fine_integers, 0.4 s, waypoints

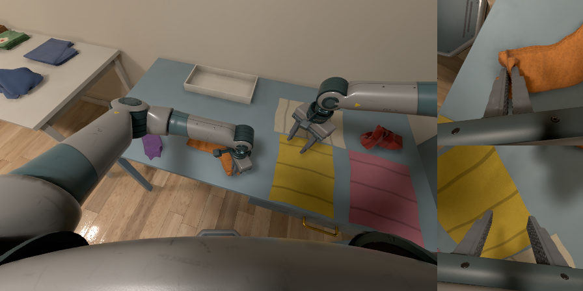R 502 -314 988, 1 0 -100, 84 55 1, 60. L 450 -74 860, 3 1 -100, 92 39 3, 7. Base. Head 0 58. Camera 125 -3 1584, 53 0 -85, 0 -100 0
50239,-31383,98808,14958,27568,71,6001,44975,-7426,85964,17308,26021,448,672,0,0,0,4,10115

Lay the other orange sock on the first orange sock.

50243,-31372,98789,14955,27571,74,6001,47751,-6151,86894,18069,27196,-3452,32,-14,-2,0,23,10109
